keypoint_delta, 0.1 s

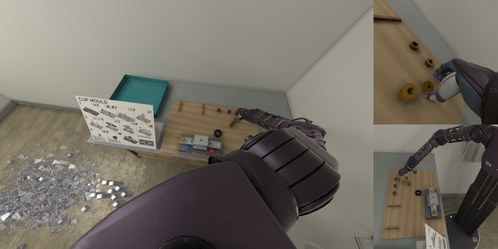R 340 724 435, 0 100 0, -2 0 100, 41, tips 13 13 105, 17 67 105, 4 67 105, -10 66 102, -23 67 92. Base. Head -28 62. Camera 769, 0 88 47, 100 0 0

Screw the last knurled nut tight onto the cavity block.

R500516500500500505501500494t500503500i500498500m500499500r500499500l500499500 B500500500
